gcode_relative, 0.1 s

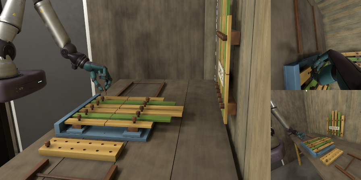R 402 210 82, 38 -40 -84, 78 63 5, 7, tips 15 36 124, 24 56 125, 6 60 125, -10 42 56, -22 41 51. Base. Camera 837 -834 362, -25 93 -26, 97 25 -5

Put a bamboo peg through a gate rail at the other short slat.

G91 G1 X2.1 Y-1.9 Z1.1 A2.7 B2.4 C-1.2 S0.0
